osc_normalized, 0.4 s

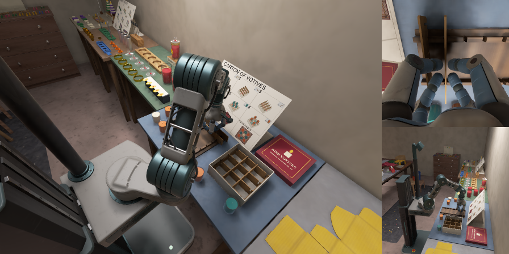R 506 14 57, 0 0 -100, -63 77 0, 20, tips 0 -19 157, 19 0 158, 0 20 158, -20 0 158. Base. Camera 18 -337 694, 48 49 -73, 74 -67 4

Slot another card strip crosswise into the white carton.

[0.000, 0.000, 0.000, 0.000, 0.000, 0.000, 0.98, 0.000, 0.030, 0.001, -0.028, 0.000, 0.001, 0.000, -0.034, 0.001, 0.028, 0.000, 0.001, 0.000, 0.000, 0.000]
